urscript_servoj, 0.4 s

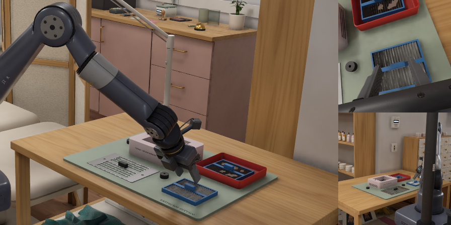R joints 48 51 75 46 42 -87, 540 -366 67, 58 8 -81, 13 -99 0, 49. Torso joints 521. Camera -476 -1352 688, 65 69 -30, 74 -67 6
servoj([0.8306, 0.8856, 1.3089, 0.8071, 0.7294, -1.5251])
rq_move(141)
set_torso([0.521])

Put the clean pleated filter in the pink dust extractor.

servoj([0.8151, 0.9451, 1.2898, 0.8413, 0.6840, -1.5467])
